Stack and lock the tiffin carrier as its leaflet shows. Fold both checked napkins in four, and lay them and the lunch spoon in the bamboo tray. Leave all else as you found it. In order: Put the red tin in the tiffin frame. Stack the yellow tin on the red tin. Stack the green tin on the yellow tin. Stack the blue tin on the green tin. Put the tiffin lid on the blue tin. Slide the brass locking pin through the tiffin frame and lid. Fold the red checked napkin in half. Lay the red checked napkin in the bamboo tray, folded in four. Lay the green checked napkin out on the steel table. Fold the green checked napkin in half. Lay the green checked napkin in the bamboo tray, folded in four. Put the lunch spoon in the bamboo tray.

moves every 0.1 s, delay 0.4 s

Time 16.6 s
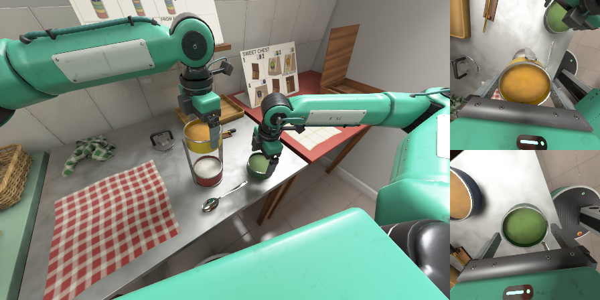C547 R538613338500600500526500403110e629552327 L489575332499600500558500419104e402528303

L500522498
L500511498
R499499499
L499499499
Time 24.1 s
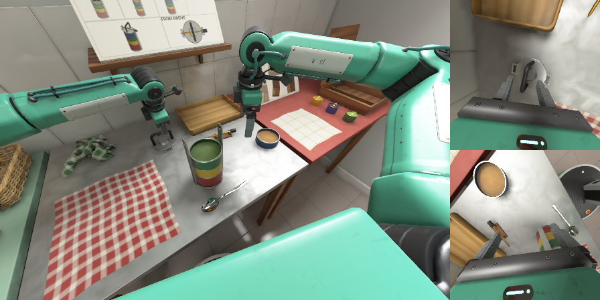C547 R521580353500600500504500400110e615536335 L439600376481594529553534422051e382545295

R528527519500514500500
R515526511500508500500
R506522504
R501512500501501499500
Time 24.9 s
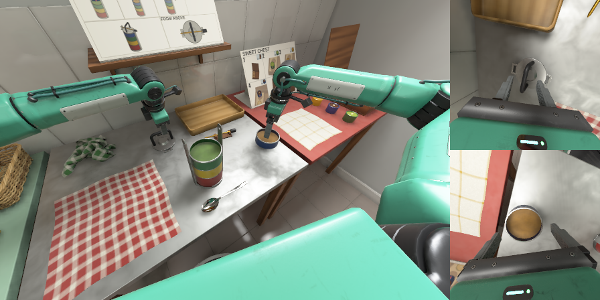C547 R553605376500600500450499413110e631548324 L439600376481594528553534422051e382545295

hold
hold
R498498499
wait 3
R497505502 L494505498500502500500
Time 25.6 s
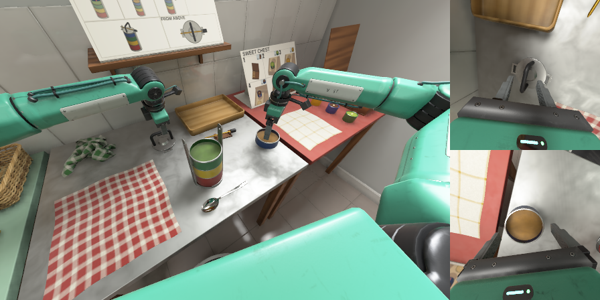C547 R553606376500600500450500413110e631549324 L439600376481594528553534422051e382545295

R495511505 L488511498500503500500
R495513504 L488518501500503500500
R497513501 L492521504
R499515499 L495518504e502508503
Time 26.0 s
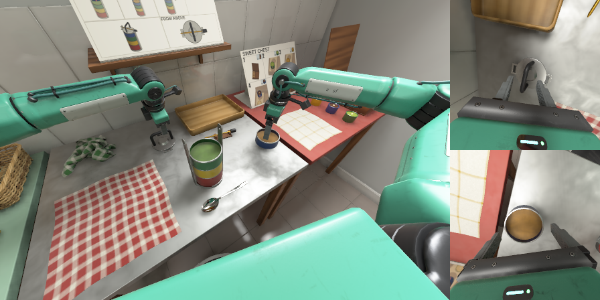C547 R553606376500600500450500413110e631549325 L439600376481594529553534422051e382545295

R500516499500499501500 L497513503500500500469
R500516498 L498507502
R500515499500500500500 L499503500500500500460
R499509499 L500500499500500500479
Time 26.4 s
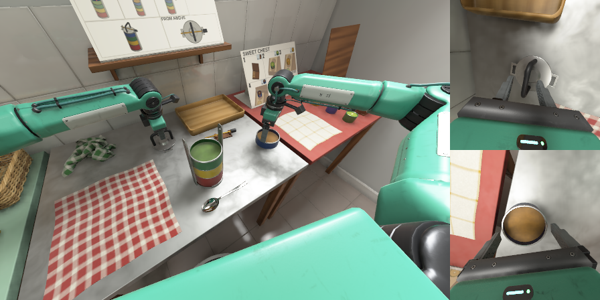C547 R552612378501600500450500413110e629550326 L435608377482594529550534420051e380549294

hold
hold
R500499499500500500480
R500498499
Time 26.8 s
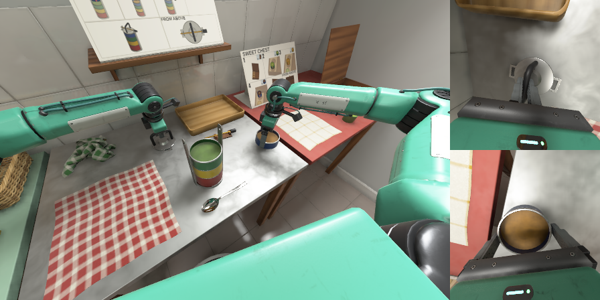C547 R552619378500600500451500413110e629553327 L434611378482594529550534420011e380551295

hold
hold
L499499498
hold
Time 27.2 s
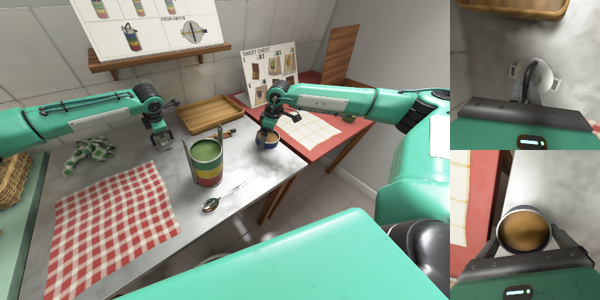C547 R552620378500600500451500413103e629553327 L434611378482594529550534420011e380551295

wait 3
R499488499
R498476498
R493463493500496500500e497486501
R486453488500491500500e494483503
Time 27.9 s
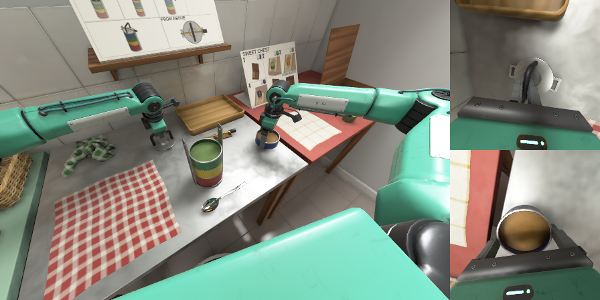C547 R552620377500600500451500413103e629553327 L434611378482594529550534420011e380551295

R477451482501486499500e489483507
R469454477500482499500e483481511
R465456474500480500500e480480512
R465457473500479500500e478479512
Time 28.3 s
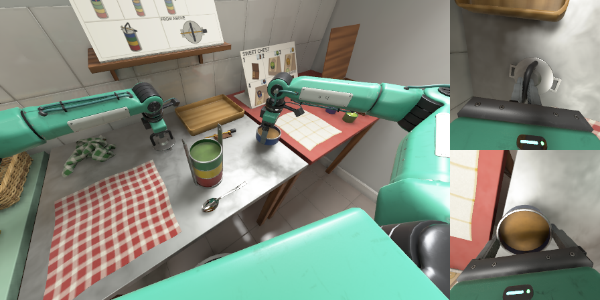C547 R550611376499600500453499412103e629550326 L434611378482594529550534420011e380551294

R466456473500479500500 L500499499
R466457473500479500500
R465457473500479500500
R464457473500479499500
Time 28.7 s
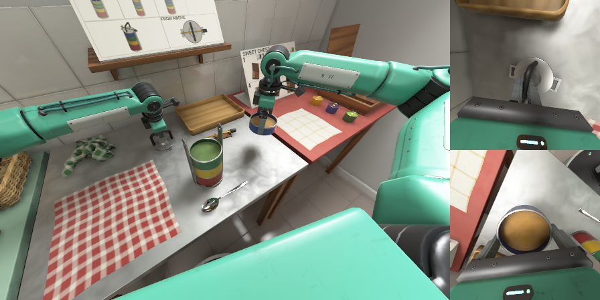C547 R540593369500600500473500404103e623541330 L434611378482594529550534420011e380551295

R463463472500479499500e466476510
R461470470500478500500e464480510
R458482467500478500500e461485511
R456493466500479500500e458489511
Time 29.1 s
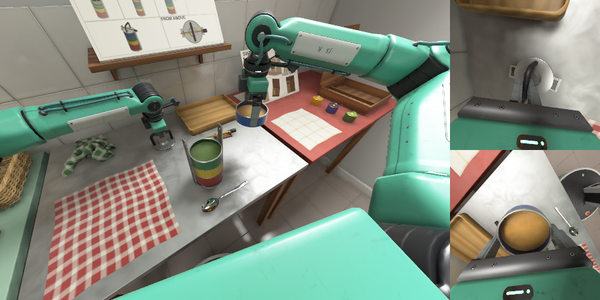C547 R523572356500600501510501400103e612532335 L434611378482594529550534420011e380551295

R459500468500483500500e460493510
R465505472499489500500e464496508
R473506479e473496505
R482505485500499501500e481500504
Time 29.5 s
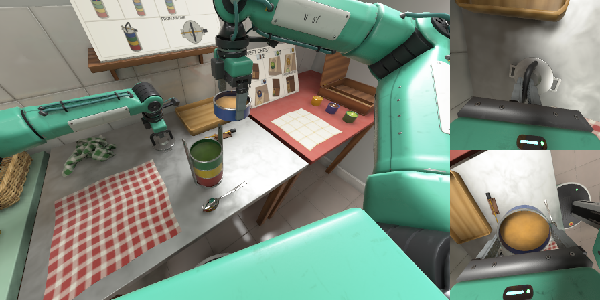C547 R506559344501600501542500409103e596523340 L434611378482594529550534420011e380551295

R491502492e490501502
hold
hold
hold
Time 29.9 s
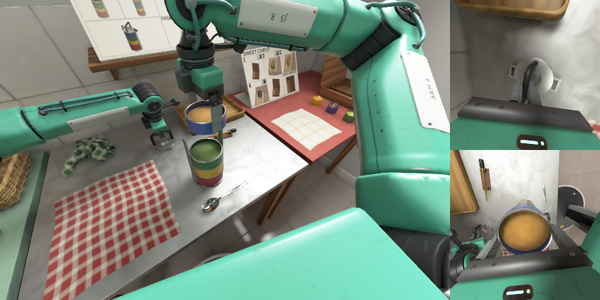C547 R490561332501600500557500418103e581519343 L434611378482594529550534420011e380551295

hold
hold
hold
hold
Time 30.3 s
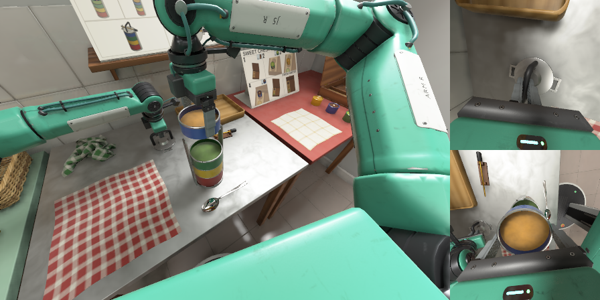C547 R487562330500600500558500418103e578519343 L434611378482594529550534420011e380551295

hold
R501499499
hold
R501499499
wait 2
R501505498
R502513498
R502522499
R501530500
R501536499
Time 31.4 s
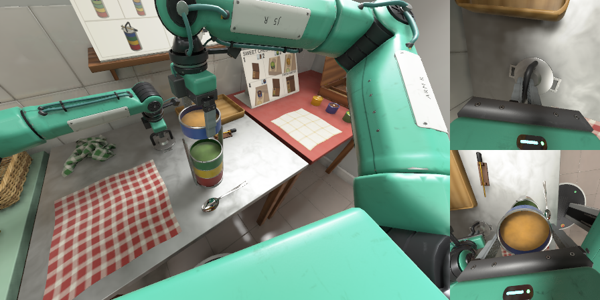C547 R488562330500600500558500418103e579519343 L434611378482594529550534420011e380551295

R501536499
R501525499e500511504
R501512499
R500503499
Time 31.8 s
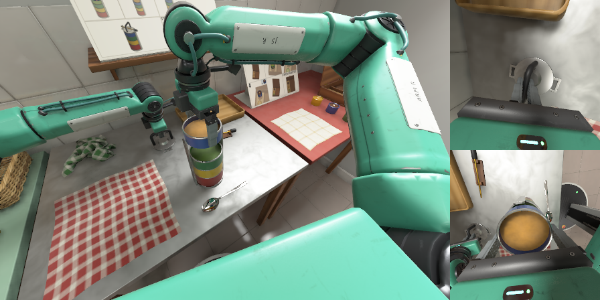C547 R488570330500600500558500418103e579524345 L434611378482594529550534420011e380551295

R500500498
hold
hold
R500498499500500500510
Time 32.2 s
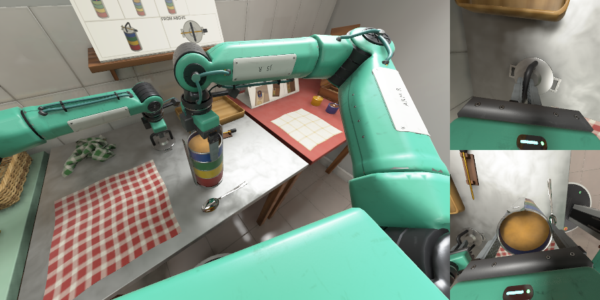C547 R489584330500600500558500418103e580529347 L434611378482594529550534420011e380551295

R500495499
R501482499
R501469500500500500496
R500457502
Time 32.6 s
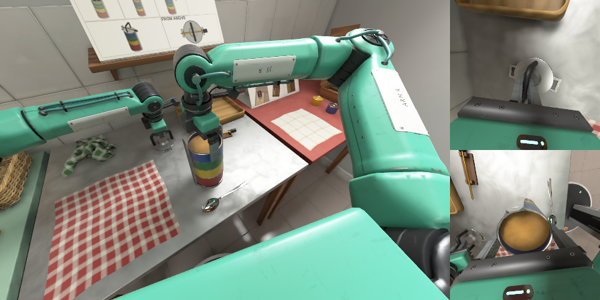C547 R489584330500600500558500418103e580530347 L434611378482594529550534420011e380551295

R498455505500501501475 L500497499
R496470518498502503500e501493497 L500488499
R495488531497503504477e504505501 L502477498500501500500
R495498537496503506500e504513504 L507464495500506500500
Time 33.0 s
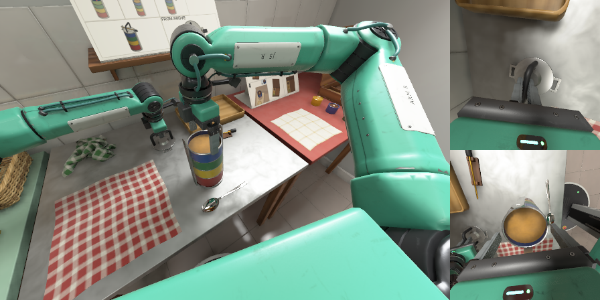C547 R489574331500600500558500418106e580527346 L434611378482594529550534420011e380551295

R496502539496504506484e505516505 L513453489500511500500
R501506537497504506500e509516504 L522451481501518500500
R506511537497504507494 L530454475501524500500
R513517538496504508500 L534455473500527500500
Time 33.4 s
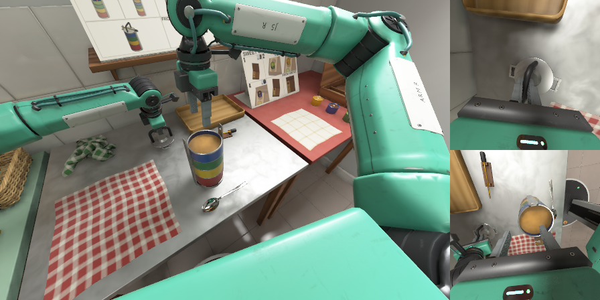C547 R487564341495600497555500416062e581523344 L435604377483594529548534419011e380548294

R520522538496504508500 L535455473499528500500e501482495
R526527537496505509500 L534456472500528500500e502483496
R530531536496505509500 L534456471500528500500e504484498
R531532536497505509500 L534455471500528499500e507485500
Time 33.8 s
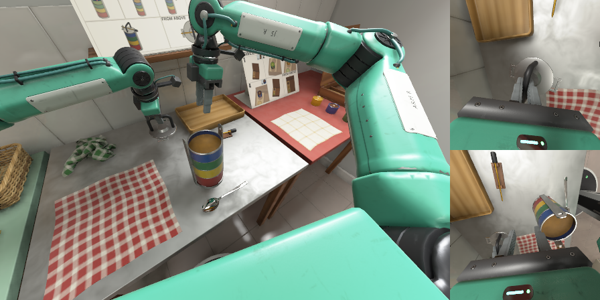C547 R487567356486599492550500414041e585530346 L444586370490594533527535410011e379539291

R532533537497505509500 L535456471500529499500e509486502
R532533537496505508500 L536462469500529500500e511488504
R531533536496505508500 L539468466500530500500e513492507
R525533530497504507500 L541481463500530499500e514498510
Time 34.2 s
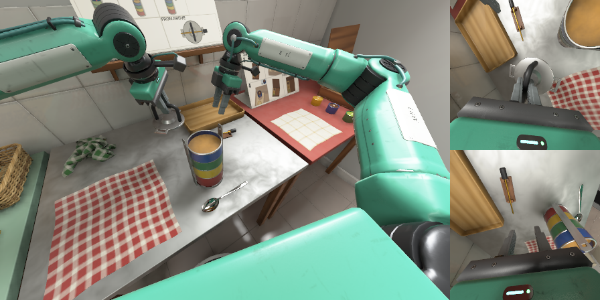C547 R498579373472595487544500410041e598543345 L458567358504594534487534407011e379531289

R519534522498503505500 L543491461500530499500e516501513
R510529511499502503500 L539500464500523500500e516502513
R503523504 L534504468499514500500e517501512
R500511500 L525506476499506499500e513501509
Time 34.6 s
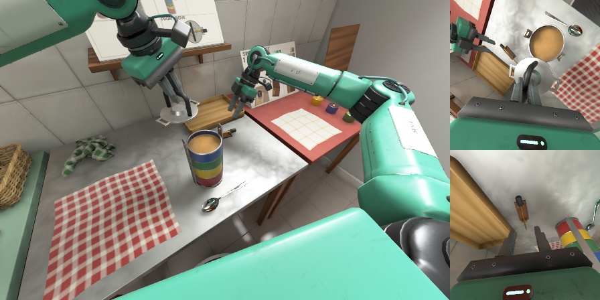C547 R514596391457589483536500407041e608555342 L476550342521594528443534425011e383525290

R500502499 L517505483500502499500
L508502490
L502500496
R499499499
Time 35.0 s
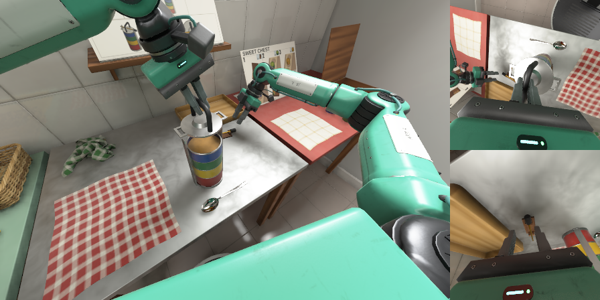C547 R518608396453587483534500406041e610562340 L493550328527594520424534445011e390524295

hold
hold
hold
hold
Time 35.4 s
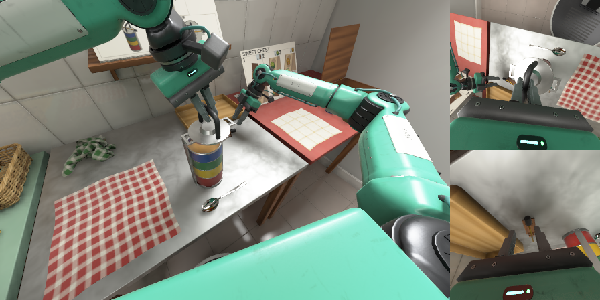C547 R518608396453587483534500406041e611562341 L496551325528594520423535446011e393524296

hold
hold
R499498498
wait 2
R499499499
hold
R499500498500500500497 L498499499
R496503495500499500500 L494501505
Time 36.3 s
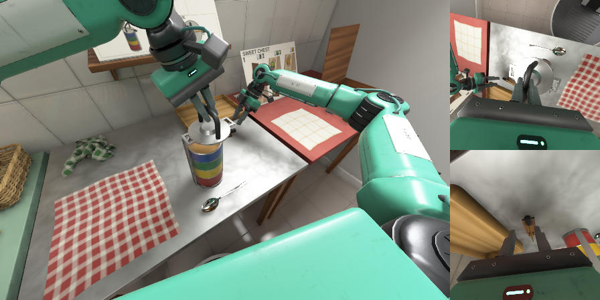C547 R518608396453587483534500406041e611562340 L496552325528594520423534446011e393524296

R492507491500498500496 L490504511
R490513490500498500500 L486506515
R491517491500498501500 L486508515
R495518494 L491510509
R499518497 L497511502
R500515499 L499511499
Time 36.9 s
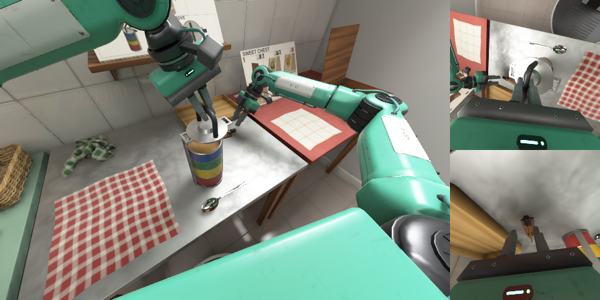C547 R516610394454587482535500406035e610563341 L494553328528594520423534446011e391526296

R500512499500500500485 L499511498
R499506499 L499513498e498505500
R499502499500500499475 L499514498
L499512498
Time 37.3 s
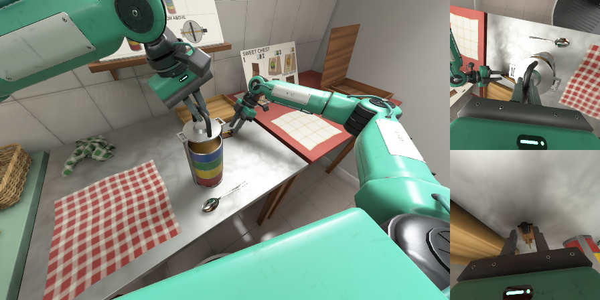C547 R514618392453586481537500407035e610567341 L491557332528594520424535446011e389530296

L499510498
L500505498
hold
hold
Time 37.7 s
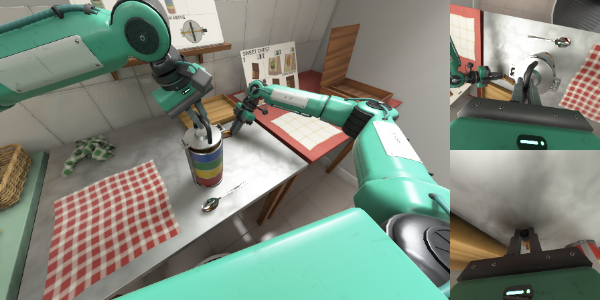C547 R514622392453586481537500407016e609568341 L490563332528594520424534446011e388533296

R500490498 L499499499500500500510
R501479497 L499498499500500500524
R508467490501498500500e509485496 L499496498
R516459482500495500500 L498492497
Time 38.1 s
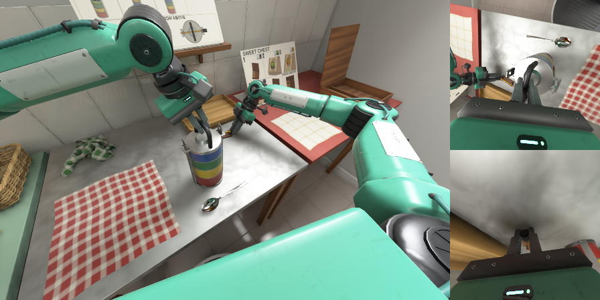C547 R514622392453586481537500407016e609568341 L490566332528594520423534446011e387534297

R523456476500494500500 L493478495500498500500
R526456473500493500500 L486466494500493501500
R526457471500492500500 L481473502500478502500
R527457471499492500500 L480488514500462503500e504472491
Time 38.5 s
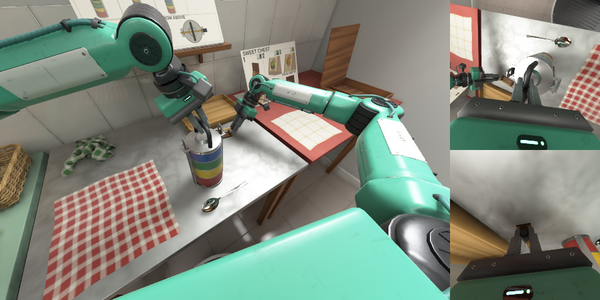C547 R515614390454587481538500408016e612564340 L490566332528594520423534446011e388534296

R527457472499493500500 L479496521499452503500e510470493
R525460472500493500500 L479498521499449503500
R515468473500494500500 L478499520499449503500
R503477476499496500500 L478499519499449503500e521480503
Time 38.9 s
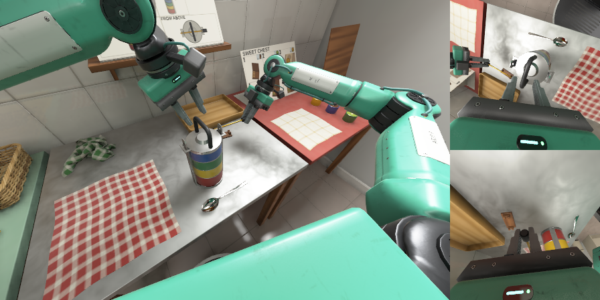C547 R526595380456587477547501412016e622558333 L485556332524594524433534434035e386527293

R493487482499497499500 L479500517498448503500e523483504
R489494487 L481502516498448502500e525488507
R491498492500500500500 L487505516498448501500e526493510
L493508514497449500500e530490510
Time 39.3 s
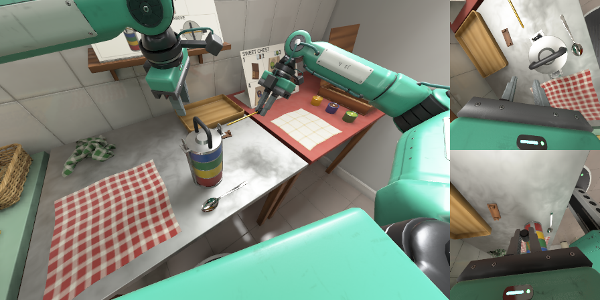C547 R536580369458587474555501416016e630554327 L477555340501595531487530406035e391516291

L500512513497449500500e533491510
L505515512498449500500e531501513
L509518512498449499500e526511516
L510519513499448498500e522515517
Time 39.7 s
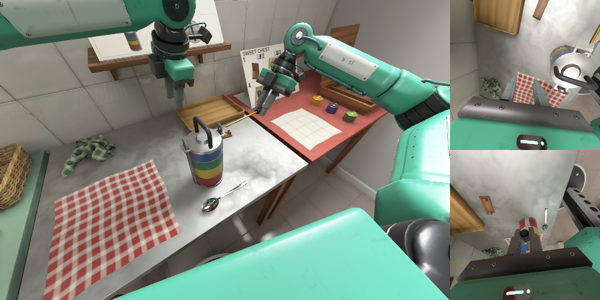C547 R533575362460587471558500418016e629552327 L469556350476596515565528429035e402510294

L511519513499448498500e517517515
L513519513499449497500e513518513
L514520515500449497500e509517511
L514519516501449497500e502519510
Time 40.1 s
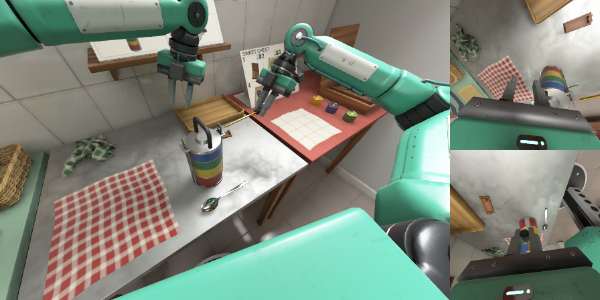C547 R533576362459587472557500418016e629552327 L470562355473596492596525486035e415509299

L514519516501449497500e497519508
L512518516501451497500e495514505
L509514513501462497500e496508503
L507509508501474498500e497505501
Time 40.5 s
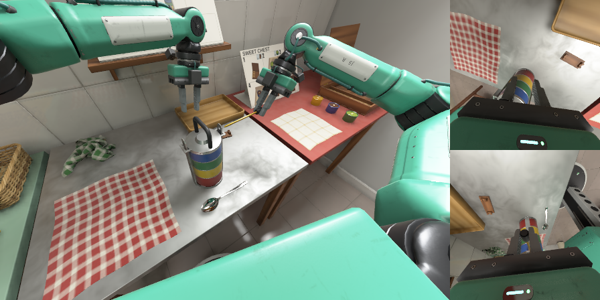C547 R533576362459587472557500418016e629552327 L477572363494596474572522566035e421516304

L503504503501487499500e500503502
hold
hold
L499499499500500500500
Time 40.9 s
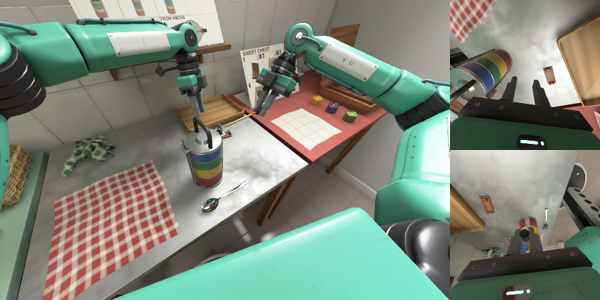C547 R533576362459587472558500418016e629552327 L482580370516596478513520597035e419521306

hold
hold
R499499498500501501500
R499499496
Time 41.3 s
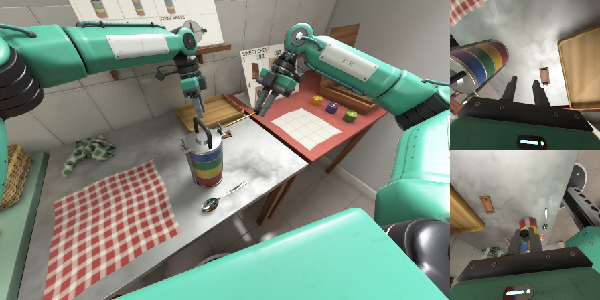C547 R533576362459587472557500418016e629552327 L483581371519596481502519598035e418521306

R497499493499502501500
R494498491499503502500
R491498491
R489499491e495497504
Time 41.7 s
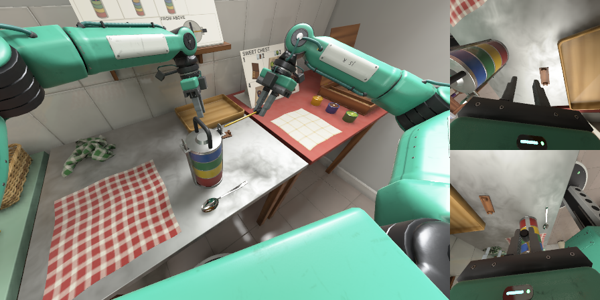C547 R533576362458586472557501418016e629553326 L483581371519596481502519598035e418521306

R492499494e496495503
Re499498501
hold
hold
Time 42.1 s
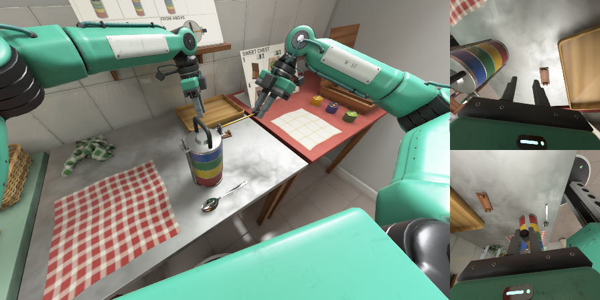C547 R530576359456585472554501416016e630553326 L483581371519596481502519598035e418521306

hold
hold
hold
R497499498500499500500
